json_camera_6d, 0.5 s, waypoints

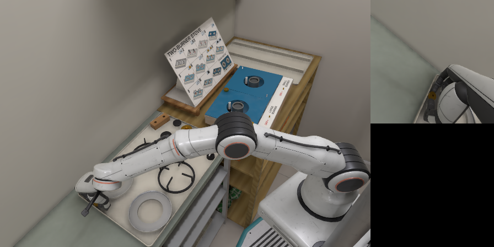R -343 315 1051, 8 70 71, -86 -31 40, 10, tips 25 44 154, 25 87 156, 9 63 92, -14 58 82, -31 59 74. Base. Camera 942, -8 -70 -71
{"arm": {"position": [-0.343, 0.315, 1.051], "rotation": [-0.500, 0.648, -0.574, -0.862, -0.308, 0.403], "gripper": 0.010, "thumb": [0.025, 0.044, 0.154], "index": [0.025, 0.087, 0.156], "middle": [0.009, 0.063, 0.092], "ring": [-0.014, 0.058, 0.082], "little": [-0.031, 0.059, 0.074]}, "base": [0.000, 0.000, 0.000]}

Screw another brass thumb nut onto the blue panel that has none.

{"arm": {"position": [-0.306, 0.311, 1.023], "rotation": [-0.671, 0.567, -0.478, -0.737, -0.436, 0.517], "gripper": 0.000, "thumb": [0.025, 0.047, 0.153], "index": [0.025, 0.083, 0.154], "middle": [0.009, 0.063, 0.092], "ring": [-0.014, 0.059, 0.082], "little": [-0.030, 0.059, 0.074]}, "base": [0.000, 0.000, 0.000]}
